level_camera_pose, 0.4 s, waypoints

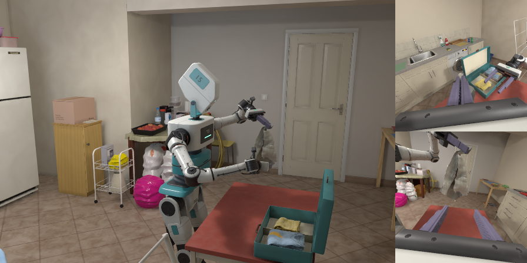R 375 601 1928, 39 26 88, 91 0 -41, 80. L 445 410 2114, 53 41 -74, -81 0 -59, 3. Base. Camera 895, 0 21 98, 100 0 0
R594650732539526588591500459080 L611602778553541426419500441003 B500500500

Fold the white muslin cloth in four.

R594647748551524583585500448047 L611602778553542426419500441004
